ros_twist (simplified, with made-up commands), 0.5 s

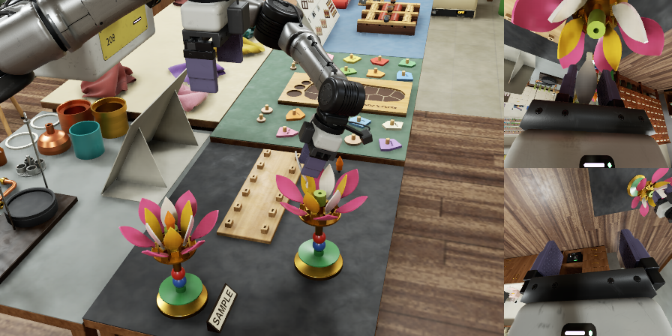R 469 -389 650, 0 0 -100, 0 100 0, 94. L 533 -72 291, -35 -12 -93, 37 -93 -1, 36. Base. Camera 761 -1086 975, -28 78 -55, 95 31 -5

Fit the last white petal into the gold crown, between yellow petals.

right_twist: {linear: {x: 0.000, y: 0.000, z: 0.000}, angular: {x: 0.00, y: 0.00, z: 0.00}}
right_gripper: {position: 0.094}
left_twist: {linear: {x: 0.004, y: -0.004, z: -0.036}, angular: {x: -0.01, y: -0.02, z: -0.03}}
left_gripper: {position: 0.029}
cmd_vel: {linear: {x: 0.000, y: 0.000}, angular: {z: 0.000}}
